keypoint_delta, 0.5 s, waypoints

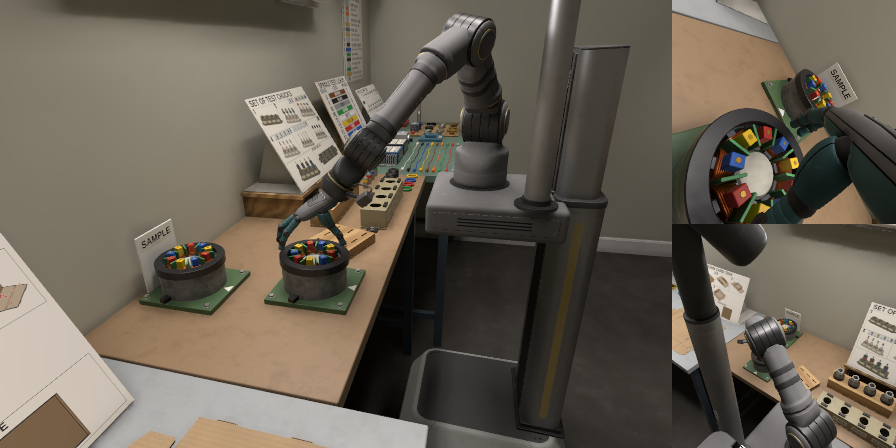R -64 355 751, -2 100 8, -100 -2 -6, 81, tips 13 -21 97, 18 100 98, 4 100 99. Base. Camera 1274, -2 38 92, 100 5 0

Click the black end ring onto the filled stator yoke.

R507512504491503492491495492t500500500i500500500m500500500
